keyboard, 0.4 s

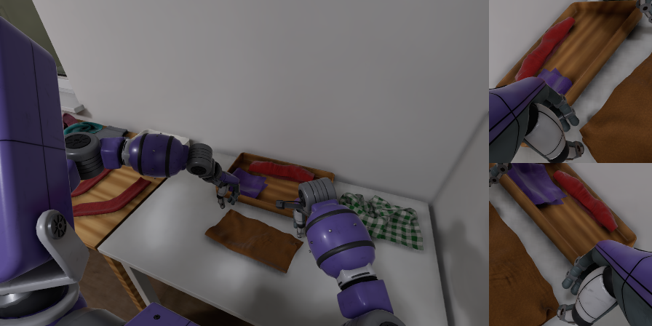R 144 626 481, -2 98 -18, 12 18 98, 23, tips 15 28 124, 24 66 125, 6 65 125, -10 40 66. L -77 625 594, -13 98 -13, -69 -18 -70, 22, tips 15 -28 124, 24 -66 126, 6 -66 125, -10 -41 66. Base. Camera 1468, -2 61 79, 100 3 0

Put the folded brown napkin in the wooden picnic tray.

R> d17 r16 s18 i4 q14 L> a18 r20 w4 i3 e11 l3 x1
